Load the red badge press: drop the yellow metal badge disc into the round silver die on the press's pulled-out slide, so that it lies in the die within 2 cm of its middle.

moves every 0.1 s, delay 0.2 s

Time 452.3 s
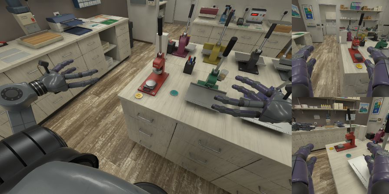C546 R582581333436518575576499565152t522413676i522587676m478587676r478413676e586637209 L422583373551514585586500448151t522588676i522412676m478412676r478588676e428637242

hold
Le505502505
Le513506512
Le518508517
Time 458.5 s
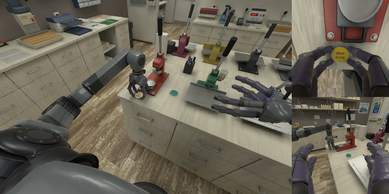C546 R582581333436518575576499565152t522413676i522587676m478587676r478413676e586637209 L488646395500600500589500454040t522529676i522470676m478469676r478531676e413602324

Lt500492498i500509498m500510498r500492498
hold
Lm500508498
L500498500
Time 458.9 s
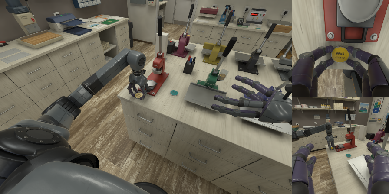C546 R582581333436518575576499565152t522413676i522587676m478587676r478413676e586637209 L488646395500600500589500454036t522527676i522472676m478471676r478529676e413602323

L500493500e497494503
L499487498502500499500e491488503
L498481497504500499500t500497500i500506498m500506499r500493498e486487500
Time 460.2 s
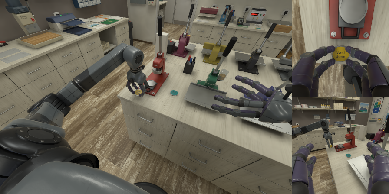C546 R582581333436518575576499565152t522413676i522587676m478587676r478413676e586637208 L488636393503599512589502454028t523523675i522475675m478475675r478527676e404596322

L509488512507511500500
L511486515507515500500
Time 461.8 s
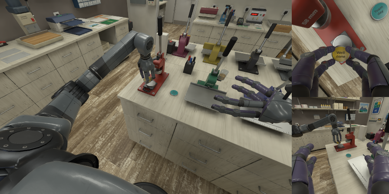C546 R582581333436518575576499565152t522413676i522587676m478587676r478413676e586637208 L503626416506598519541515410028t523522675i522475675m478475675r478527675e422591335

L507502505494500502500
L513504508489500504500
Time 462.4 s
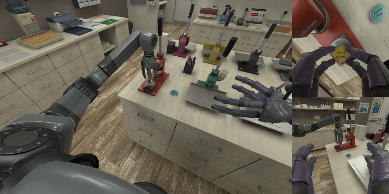C546 R582581333436518575576499565152t522413676i522587676m478587676r478413676e586637208 L507628418503600506540504408028t523523675i522475675m478475675r478527676e434588339

L501511501t500496498i500508497m500507497r500491497
L500508500
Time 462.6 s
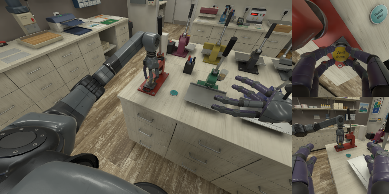C546 R582581333436518575576499565152t522413676i522587676m478587676r478413676e585637208 L509631419500600500540500408028t522523675i522475675m478475675r478527676e440587341

L500504500m500507498
hold
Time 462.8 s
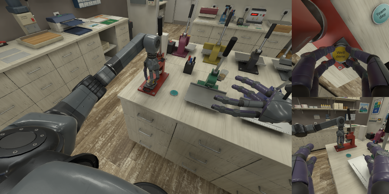C546 R582581333436518575576499565152t522413676i522587676m478587676r478413676e586637208 L510634420500600500540500408028t523522675i522475675m478475675r478527676e441588341

hold
hold
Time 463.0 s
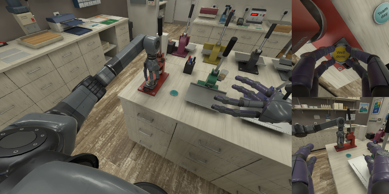C546 R582581333436518575576499565152t522413676i522587676m478587676r478413676e586637208 L510635420500600500540500408028t523523675i522475675m478476675r478527676e441588341

L500500500499500500500t499497499i500506498m500505498r500493498
Lt499504500i500499499m500498500r500499499
Lt499511501i500491501m500491501r500507500
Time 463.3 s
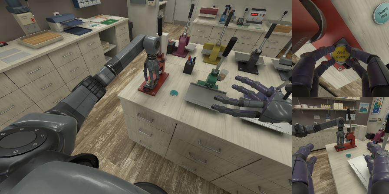C546 R582581333436518575576499565152t522413676i522587676m478587676r478413676e586637209 L510635420500600501540501408028t523523675i522475675m478476675r478527675e441588341

Lt500513501i500488501m500488501r500510500
Lt500510501r500510501
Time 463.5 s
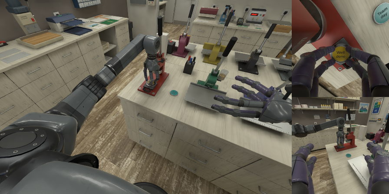C546 R582581333436518575576499565152t522413676i522587676m478587676r478413676e586637208 L510635420500600500540500408029t523523675i522475675m478476675r478527675e441588341

hold
Lr500502500
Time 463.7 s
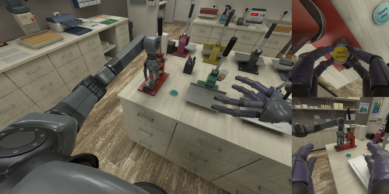C546 R582581333436518575576499565152t522413676i522587676m478587676r478413676e586637208 L510635420500600500540500408044t522532675i522469676m478469675r478531675e441588341

hold
L499496499
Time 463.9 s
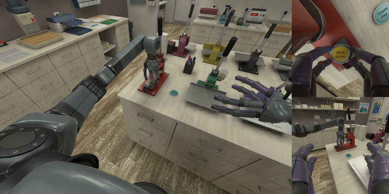C546 R582581333436518575576499565152t522413676i522587676m478587676r478413676e586637208 L510635420500600500540500408053t522537676i522464676m478464676r478537676e441588341

L499489498501500500500
L498480495502500499500
L495472489503500499500
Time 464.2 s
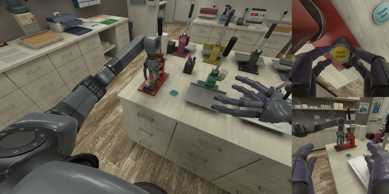C546 R582581333436518575576499565152t522413676i522587676m478587676r478413676e586637208 L509634420500600500540500408054t522537676i522464676m478464676r478537676e441588341

L491468481505500498500
L488468472507499497500e461498491
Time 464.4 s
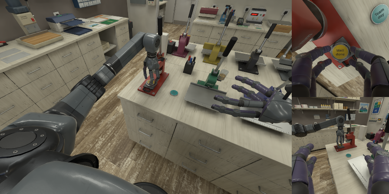C546 R582581333436518575576499565152t522413676i522587676m478587676r478413676e586637208 L509630419501600501540501408054t522537676i522464676m478464676r478537676e439587341

L485472466509499497500e454497487
L483477463510500496500e452498483
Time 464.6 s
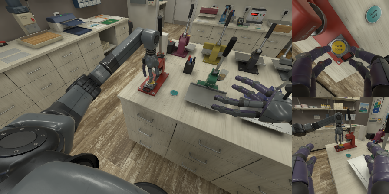C546 R582581333436518575576499565152t522413676i522587676m478587676r478413676e586637208 L507623415502600506540504408054t522537676i522464676m478464676r478537676e433587340

L484483465510501496500
L486487470510500496500
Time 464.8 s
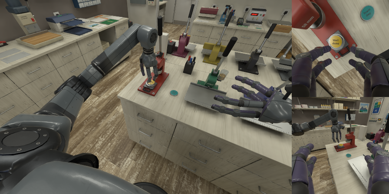C546 R582581333436518575576499565152t522413676i522587676m478587676r478413676e586637208 L504617408504599513541510409054t522537676i522463676m478464676r478537676e423586337

L490491475508500497500
L492495481506500498500
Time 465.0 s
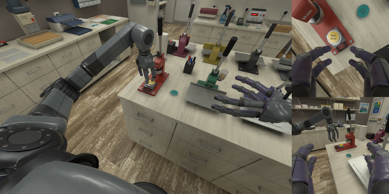C546 R582581333436518575576499565152t522413676i522587676m478587676r478413676e586637209 L501613401507597522541517410054t522537676i522463676m478464676r478537676e413585333

L495497488504500498500
hold
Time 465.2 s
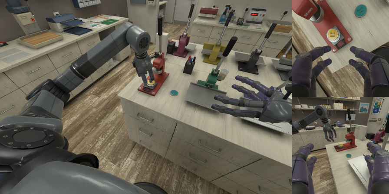C546 R582581333436518575576499565152t522413676i522587676m478587676r478413676e586637209 L499611395509595529541523412054t522537676i522463676m478464676r478537676e405584329

hold
hold
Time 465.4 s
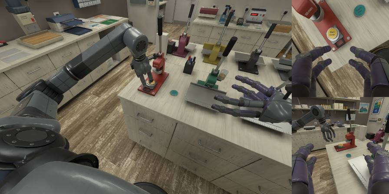C546 R582581333436518575576499565152t522413676i522587676m478587676r478413676e586637209 L498610392511594533542526413054t522537676i522463676m478464676r478537676e401582326

hold
hold
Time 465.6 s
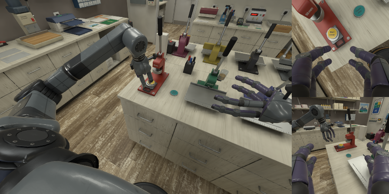C546 R582581333436518575576499565152t522413676i522587676m478587676r478413676e586637209 L498610392511594533542526413054t522537676i522463676m478464676r478537676e400582326

hold
hold
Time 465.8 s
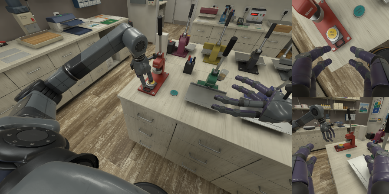C546 R582581333436518575576499565152t522413676i522587676m478587676r478413676e586637208 L498610392511594532542525413054t522537676i522463676m478464676r478537676e400582326

hold
hold
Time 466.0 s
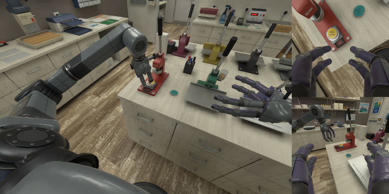C546 R582581333436518575576499565152t522413676i522587676m478587676r478413676e586637209 L498610392511594532542525413054t522537676i522463676m478464676r478537676e400582326

hold
hold
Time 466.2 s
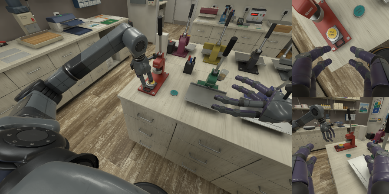C546 R582581333436518575576499565152t522413676i522587676m478587676r478413676e586637209 L498610392511594532542525413054t522537676i522463676m478464676r478537676e400582326

hold
hold
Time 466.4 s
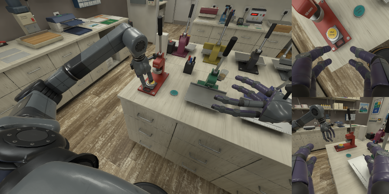C546 R582581333436518575576499565152t522413676i522587676m478587676r478413676e586637209 L498610392511594532542525413054t522537676i522463676m478464676r478537676e400582326

hold
hold
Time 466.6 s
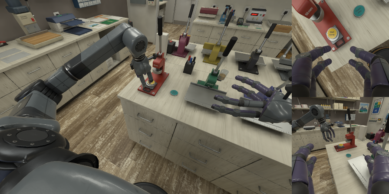C546 R582581333436518575576499565152t522413676i522587676m478587676r478413676e586637209 L498610392511594532542525413054t522537676i522463676m478464676r478537676e400582326

done
